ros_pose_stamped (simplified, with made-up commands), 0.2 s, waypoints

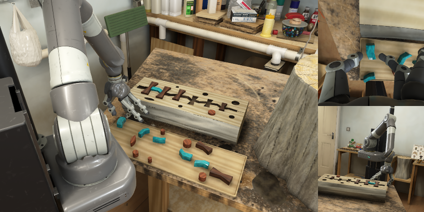R 328 433 68, 2 -4 -100, 58 -81 5, 45, tips 0 -35 176, 30 125 157, 0 33 178, -30 124 157. Base. Camera -34 -510 794, 43 70 -57, 85 -52 0
pose: {position: {x: 0.3284, y: 0.4331, z: 0.0679}, orientation: {x: 0.951, y: 0.307, z: 0.006, w: 0.023}}
gripper: {position: 0.0448}
thumb: {thumb_x: 0.0000, thumb_y: -0.0354, thumb_z: 0.1756}
index: {index_x: 0.0303, index_y: 0.1247, index_z: 0.1567}
middle: {middle_x: 0.0000, middle_y: 0.0327, middle_z: 0.1779}
ring: {ring_x: -0.0303, ring_y: 0.1244, ring_z: 0.1572}
base: {forward: 0.0000, left: 0.0000, turn_left: 0.000}

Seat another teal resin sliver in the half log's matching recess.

pose: {position: {x: 0.3284, y: 0.4334, z: 0.0607}, orientation: {x: 0.952, y: 0.305, z: 0.006, w: 0.021}}
gripper: {position: 0.0447}
thumb: {thumb_x: 0.0000, thumb_y: -0.0352, thumb_z: 0.1756}
index: {index_x: 0.0303, index_y: 0.1250, index_z: 0.1564}
middle: {middle_x: 0.0000, middle_y: 0.0332, middle_z: 0.1781}
ring: {ring_x: -0.0303, ring_y: 0.1242, ring_z: 0.1573}
